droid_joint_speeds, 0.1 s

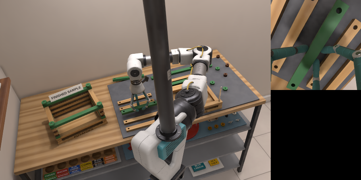R joints 80 69 -79 117 -95 91 77, 425 -275 55, 0 0 -100, -86 50 0, 27, tips 0 -24 199, 15 9 199, -15 10 199. Torso joints 311. Base. Camera -364 437 1144, 56 -50 -66, -73 -68 -11

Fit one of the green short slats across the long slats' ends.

[0.32, 0.24, 0.23, 0.12, 0.36, 0.38, -0.85, 0.93, 0.000, 0.000, 0.000, 0.000, 0.000, 0.000, 0.000, 0.000, 0.000, -0.001, 0.000, 0.000, 0.00]
